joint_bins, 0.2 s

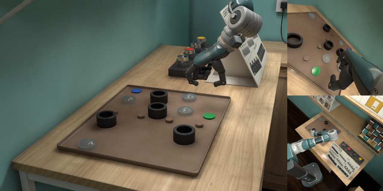R joints 48 108 -85 141 34 -76 120, 262 -428 85, -5 1 -100, 39 -92 -3, 28, tips 16 17 107, 16 77 107, 6 43 74, -10 40 66, -21 39 59. Torso joints 778. Base. Camera 1167 64 494, -71 -58 -39, -62 78 -3

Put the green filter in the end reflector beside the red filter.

123 131 124 128 111 149 114 73 128 128 128 128 128 128 128 128 128 128 128 128 128 128 128 128 128 128 128
